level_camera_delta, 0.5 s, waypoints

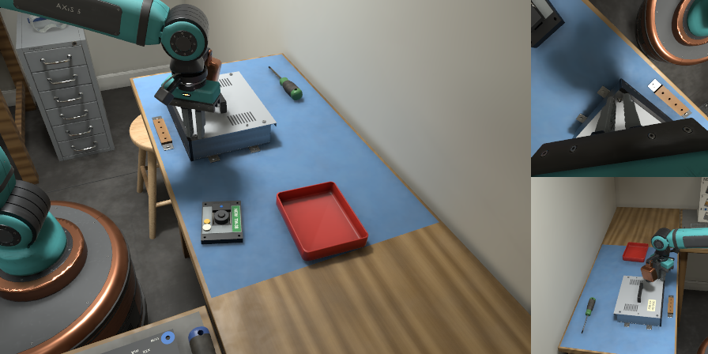R -140 561 768, 0 100 0, -97 0 25, 15. Camera 633, 2 67 74, 100 -3 0

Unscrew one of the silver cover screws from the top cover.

R500500499499644499500
